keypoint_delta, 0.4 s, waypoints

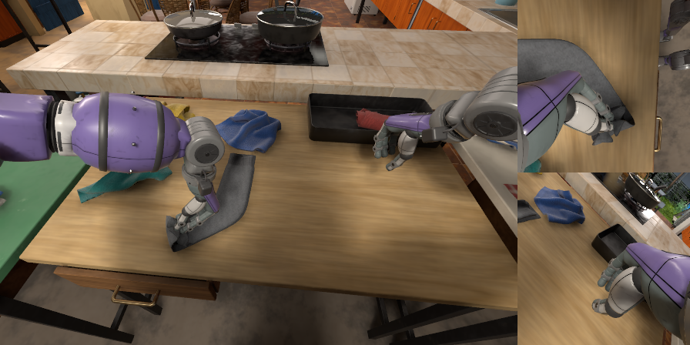R 277 352 350, 1 100 0, -20 0 98, 22, tips 15 28 124, 21 65 125, 4 65 125, -13 66 122. L -173 468 250, -70 61 -38, -54 -79 -29, 0, tips 16 -38 126, 23 -52 126, 3 -54 126, -13 -47 122. Base. Head 0 49. Camera 1304, 0 75 66, 100 0 0

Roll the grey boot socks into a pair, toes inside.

R500500501502501495500501504t500500500i500501500m500500500r500500500 L506507503499499501499499501t501480492i498511496m501506497 B500501500 E500500
